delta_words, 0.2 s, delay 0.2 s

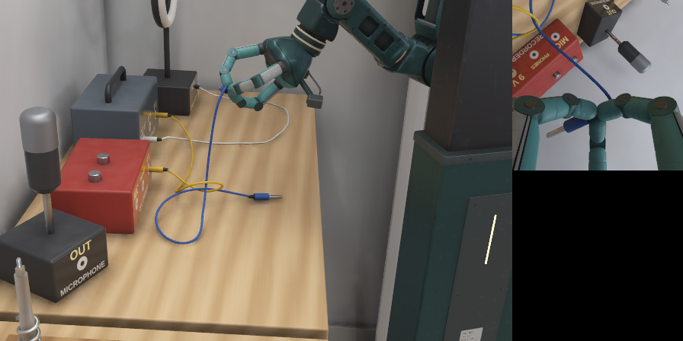R -37 412 1136, -85 38 -37, -26 -91 -33, 3, tips 0 -10 136, 7 4 136, -10 6 137. Base. Camera 649, 1 44 90, 100 -3 0

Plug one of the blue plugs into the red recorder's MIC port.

R left 18 up 26 near 7 tipaway 17 ccw 13 tipleft 8 close 2t500501499i501500500m502499499 B500500500
